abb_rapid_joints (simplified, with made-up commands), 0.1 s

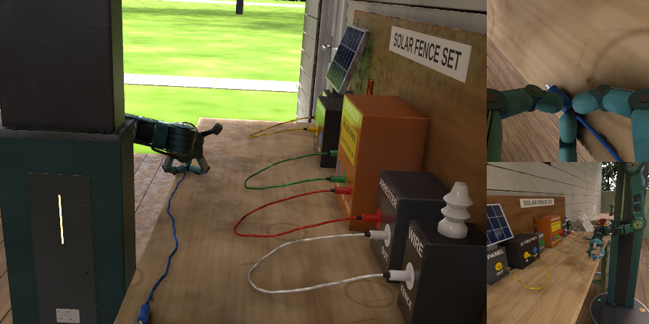R joints 98 -16 98 77 -97 80, 250 -189 8, 62 0 -79, -79 -2 -62, 13, tips 0 -14 137, 12 7 136, -14 8 137. Torso joints 759. Base. Camera -1057 -337 469, 95 0 -32, 2 -100 5
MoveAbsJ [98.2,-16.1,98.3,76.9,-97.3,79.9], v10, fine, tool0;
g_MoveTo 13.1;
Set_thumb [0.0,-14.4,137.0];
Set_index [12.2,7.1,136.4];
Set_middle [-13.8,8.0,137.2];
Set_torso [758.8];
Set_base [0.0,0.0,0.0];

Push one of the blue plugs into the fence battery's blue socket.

MoveAbsJ [98.0,-15.9,97.5,76.9,-96.9,79.7], v40, fine, tool0;
g_MoveTo 10.8;
Set_thumb [0.0,-15.5,136.8];
Set_index [9.1,5.5,137.0];
Set_middle [-13.1,8.2,136.7];
